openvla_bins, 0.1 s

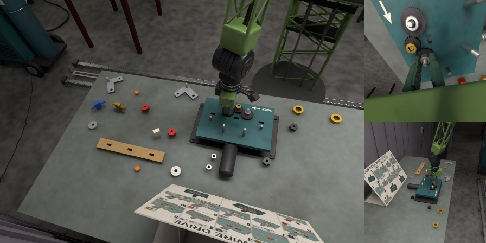R 164 -39 878, 10 54 84, -31 82 -49, 19. Base. Camera 1648, -10 -53 -84

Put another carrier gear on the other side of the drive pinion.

128 128 128 128 128 128 74 128 128 128
